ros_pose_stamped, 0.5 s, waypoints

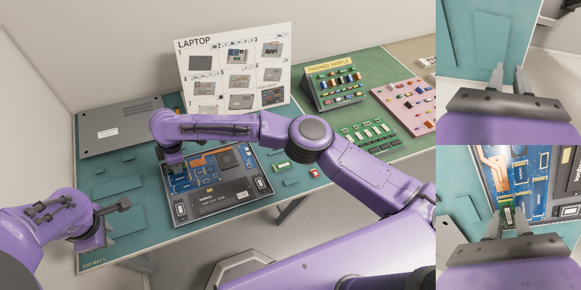R 494 171 41, 0 0 -100, -100 0 0, 29. L 329 390 73, 0 0 -100, -100 0 0, 25. Base. Camera 123 174 712, 50 -19 -84, -33 -95 2
right_pose: {position: {x: 0.4936, y: 0.1715, z: 0.0414}, orientation: {x: -0.708, y: 0.706, z: 0.000, w: 0.001}}
right_gripper: {position: 0.0291}
left_pose: {position: {x: 0.3292, y: 0.3905, z: 0.0726}, orientation: {x: -0.706, y: 0.709, z: 0.001, w: 0.002}}
left_gripper: {position: 0.0248}
base: {forward: 0.0000, left: 0.0000, turn_left: 0.000}

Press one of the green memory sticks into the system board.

right_pose: {position: {x: 0.4941, y: 0.1715, z: 0.0296}, orientation: {x: -0.711, y: 0.703, z: 0.000, w: 0.001}}
right_gripper: {position: 0.0242}
left_pose: {position: {x: 0.3294, y: 0.3905, z: 0.0725}, orientation: {x: -0.706, y: 0.708, z: 0.001, w: 0.002}}
